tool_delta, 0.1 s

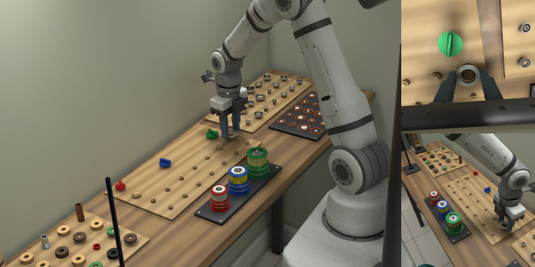R 20 957 1661, 0 100 0, 67 0 74, 39. Camera 994, -3 50 87, 100 7 0

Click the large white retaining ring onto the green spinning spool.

R491495471500500500497
